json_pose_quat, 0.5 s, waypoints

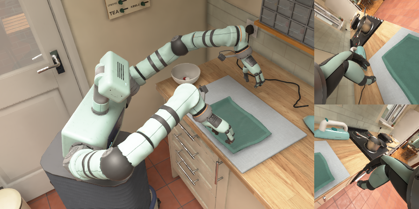R 602 -71 205, 11 23 -97, 91 -42 0, 32, tips 13 17 104, 18 62 105, 4 62 105. L 682 232 203, 8 12 -99, -82 58 1, 32, tips 13 -17 104, 18 -62 105, 4 -62 105. Camera 639 -730 960, -27 69 -68, 96 27 -10
{"right": {"position": [0.602, -0.071, 0.205], "rotation": [0.070, -0.835, -0.534, -0.108], "gripper": 0.032, "thumb": [0.013, 0.017, 0.104], "index": [0.018, 0.062, 0.105], "middle": [0.004, 0.062, 0.105]}, "left": {"position": [0.682, 0.232, 0.203], "rotation": [0.061, -0.458, 0.886, 0.035], "gripper": 0.032, "thumb": [0.013, -0.017, 0.104], "index": [0.018, -0.062, 0.105], "middle": [0.004, -0.062, 0.105]}}

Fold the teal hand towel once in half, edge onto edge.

{"right": {"position": [0.600, -0.072, 0.207], "rotation": [0.070, -0.836, -0.534, -0.109], "thumb": [0.013, 0.016, 0.104], "middle": [0.003, 0.063, 0.105]}, "left": {"position": [0.680, 0.231, 0.204], "thumb": [0.012, -0.017, 0.104]}}
